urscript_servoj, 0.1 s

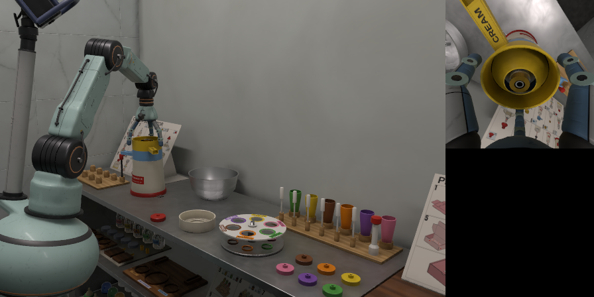R joints -32 23 81 -6 67 -68, 452 274 224, 0 0 -100, -20 98 0, 137, tips 0 -77 147, 66 38 147, -66 38 147. Torso joints 214. Base. Camera -550 -1231 567, 68 71 -20, 72 -69 1
servoj([-0.5499, 0.3999, 1.4223, -0.0974, 1.1740, -1.1927])
rq_move(10)
set_thumb([0.000, -0.077, 0.147])
set_index([0.066, 0.038, 0.147])
set_middle([-0.066, 0.038, 0.147])
set_torso([0.214])
set_base([0.000, 0.000, 0.0000])

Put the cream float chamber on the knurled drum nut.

servoj([-0.5531, 0.3864, 1.3943, -0.0963, 1.2155, -1.1935])
rq_move(2)
set_thumb([0.000, -0.080, 0.147])
set_index([0.069, 0.040, 0.147])
set_middle([-0.069, 0.040, 0.147])
